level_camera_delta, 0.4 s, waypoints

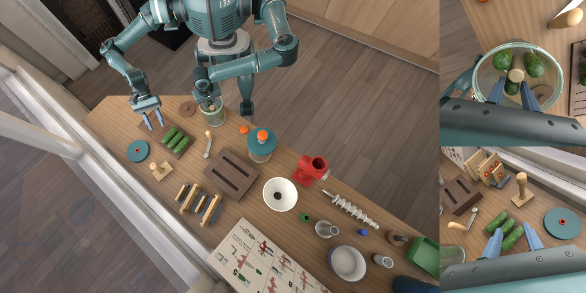R -385 748 390, 18 72 -67, -96 0 -27, 44. L -153 791 507, -3 100 9, -94 1 -35, 33. Base. Camera 885, -13 93 34, 99 14 0

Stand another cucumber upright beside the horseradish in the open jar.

R509518501501534501497 L500498500 B500500500
